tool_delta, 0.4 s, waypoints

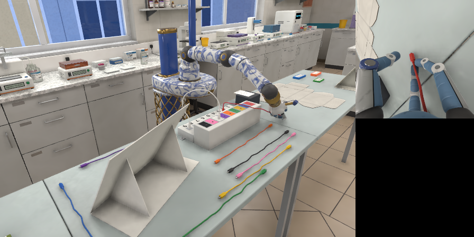R 557 559 1171, 51 74 44, -56 68 -48, 24, tips 0 -43 147, 8 4 147, -7 4 147. Base. Camera 593, -2 42 91, 100 4 0

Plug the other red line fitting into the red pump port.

R500499497508499501499t500500500i500499500m501500500 B500500500
